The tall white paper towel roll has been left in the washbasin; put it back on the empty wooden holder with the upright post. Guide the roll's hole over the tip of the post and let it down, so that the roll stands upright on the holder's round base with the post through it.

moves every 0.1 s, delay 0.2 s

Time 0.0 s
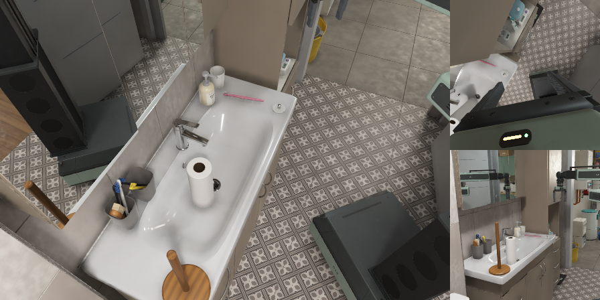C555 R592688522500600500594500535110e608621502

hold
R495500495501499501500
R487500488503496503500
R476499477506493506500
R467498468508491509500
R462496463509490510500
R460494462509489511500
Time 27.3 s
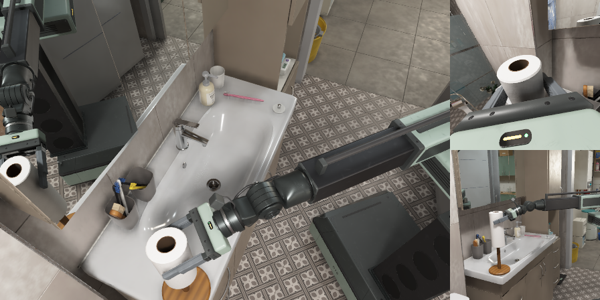C555 R462691307412531463461500592076e544672340

R500525500e500523500
R500525500e500523500
R500526500e500523500
R501525501e500523501
R500525501e500523501
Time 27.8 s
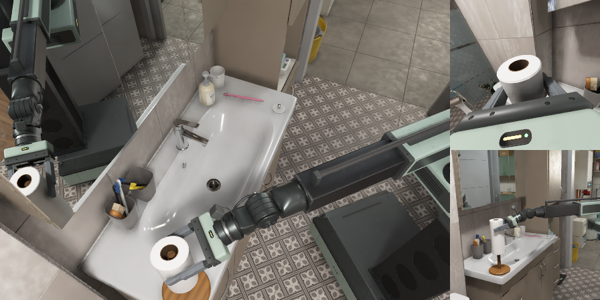C555 R462704307412531463461500592076e544684340

R500524500e500523500
R500525500e500523500
R501525500e500523500
R500525500e500523500
R500525500e499523500
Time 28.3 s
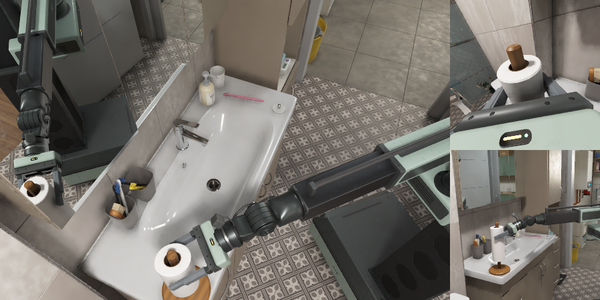C555 R462716307412531463461500592076e544697340

R500524500e500523500
R500521501e501523501
R500517500e501521501
R500512500e501515501
R501507500e500508500
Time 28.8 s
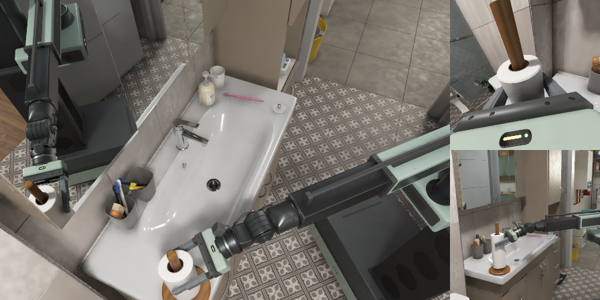C555 R462728307412529463461500592076e545709341

R501504501e500504500
hold
hold
R499500500500500500500
hold
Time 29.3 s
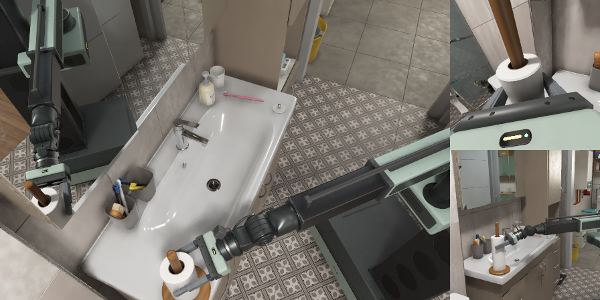C555 R462730307412529463461500592076e545711341

hold
hold
hold
R500500500
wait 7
R500500500500500500534
hold
hold
hold
hold
hold
R502500501
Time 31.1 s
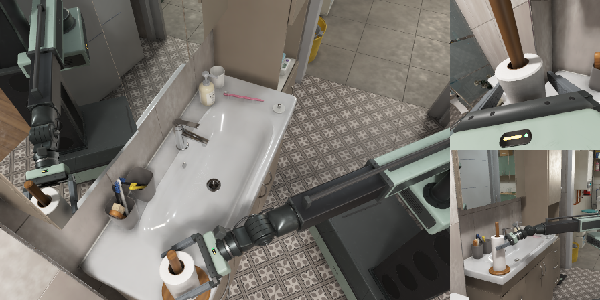C555 R462730307412529463461500592110e545711340

R510501505
R520501510
R533500515500500500500
R541500518
R545500520
R543501519
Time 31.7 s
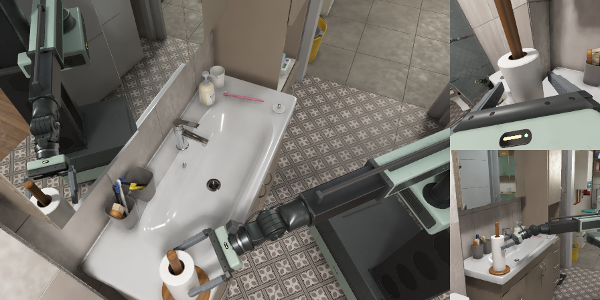C555 R475731312412529463461500592110e558711346

R535501515
R525501511
R512501506
hold
hold
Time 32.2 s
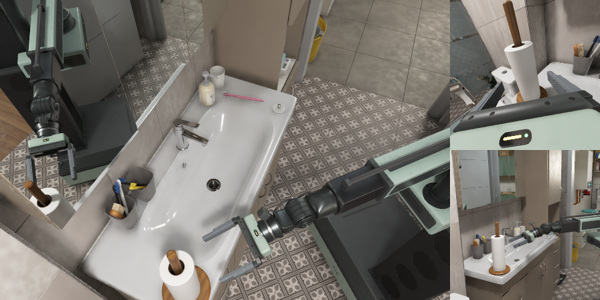C555 R491731319412529463461500592110e573711353

hold
hold
hold
hold
hold
